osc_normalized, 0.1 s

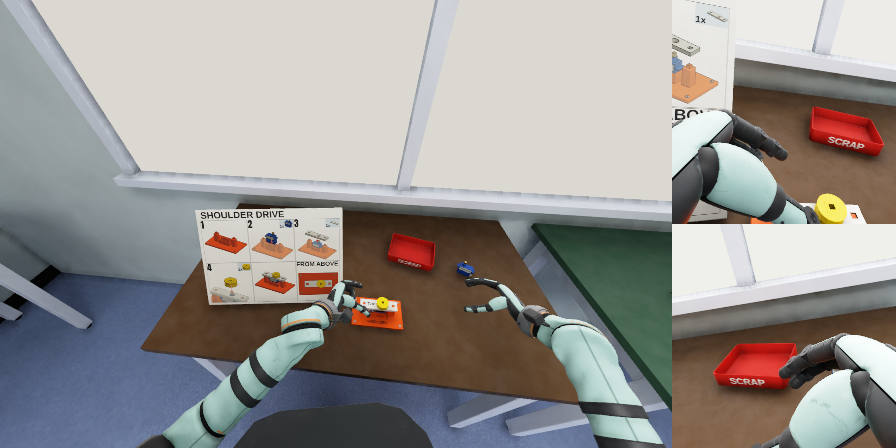R 360 -368 152, 41 71 -57, 87 -50 0, 68, tips 13 -1 105, 18 79 106, 3 80 105. L 380 -98 137, 8 -82 -57, -100 -9 0, 46, tips 13 3 104, 13 -76 107, 5 -37 62. Base. Camera 82 -7 676, 73 -5 -68, -7 -100 0

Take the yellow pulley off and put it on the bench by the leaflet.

[0.002, -0.002, -0.002, 0.000, 0.000, 0.000, -0.17, 0.000, 0.023, 0.001, 0.000, -0.023, 0.001, 0.000, -0.026, 0.000, 0.024, -0.081, -0.043, 0.001, 0.000, -0.007, 0.07, 0.000, -0.007, 0.000, 0.000, 0.020, -0.001, 0.000, 0.000, 0.000, 0.000, 0.000, 0.000]
